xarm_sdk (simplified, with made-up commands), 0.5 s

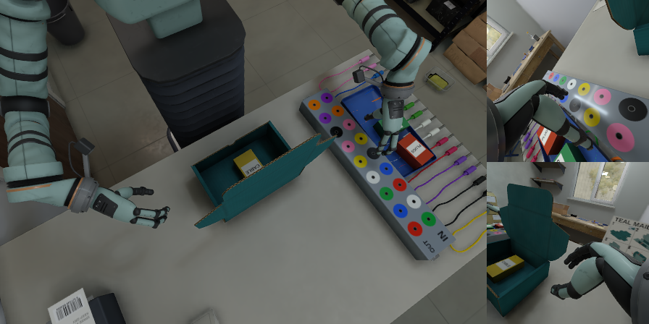R 438 -237 161, 0 60 -80, 96 24 17, 44, tips 13 11 104, 17 67 105, 3 67 105. L 523 298 90, -1 -1 -100, -95 31 1, 81, tips 13 11 103, 18 -88 105, 3 -89 105. Base. Camera 621 -132 697, -30 16 -94, 48 88 0
right.set_servo_cartesian([438.3, -237.4, 160.5, 167.7, -34.8, 111.0])
right.set_gripper_position(465)
right.move_thumb(12.6, 10.5, 104.2)
right.move_index(17.2, 67.1, 105.0)
right.move_middle(3.3, 67.4, 105.1)
left.set_servo_cartesian([522.5, 298.4, 90.4, 179.6, -0.6, -108.1])
left.set_gripper_position(850)
left.move_thumb(12.9, 10.6, 103.2)
left.move_index(17.9, -88.2, 104.6)
left.move_middle(3.5, -89.3, 105.3)
base.move(0.0, 0.0, 0.0)

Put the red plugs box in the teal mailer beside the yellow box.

right.set_servo_cartesian([438.6, -237.6, 160.3, 167.7, -34.8, 111.0])
right.set_gripper_position(467)
right.move_thumb(12.9, 9.9, 104.1)
right.move_index(17.1, 67.1, 105.0)
right.move_middle(3.3, 67.2, 105.1)
left.set_servo_cartesian([584.9, 383.5, 78.6, 179.7, 0.2, -87.7])
left.move_thumb(13.0, 10.7, 103.5)
left.move_index(17.9, -89.6, 104.4)
left.move_middle(3.6, -89.5, 105.3)
base.move(0.0, 0.1, 0.0)
